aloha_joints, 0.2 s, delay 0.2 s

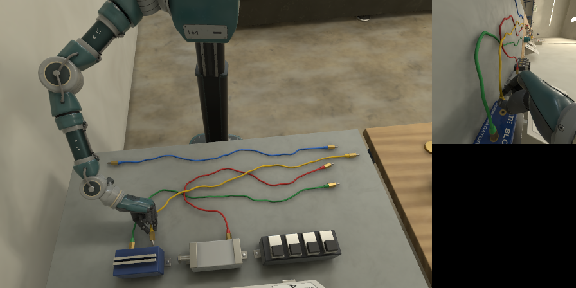R joints 73 38 -117 61 -1 38 8, 637 -125 45, 65 31 -69, -43 90 0, 0, tips 15 37 124, 16 59 126, 7 45 62, -10 43 56, -22 42 51. Torso joints 843. Base. Camera 843 141 910, -53 -8 -85, -10 99 -4
[1.272, 0.655, -2.035, 1.060, -0.021, 0.665, 0.139, 0.00, 0.015, 0.037, 0.124, 0.016, 0.059, 0.126, 0.007, 0.045, 0.062, -0.010, 0.043, 0.056, -0.022, 0.042, 0.051, 0.843, 0.000, 0.000, 0.000]

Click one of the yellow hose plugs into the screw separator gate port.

[1.267, 0.672, -2.020, 1.115, 0.000, 0.561, 0.161, 0.00, 0.015, 0.050, 0.120, 0.019, 0.044, 0.121, 0.007, 0.045, 0.063, -0.010, 0.042, 0.056, -0.021, 0.042, 0.051, 0.843, 0.000, 0.000, 0.000]
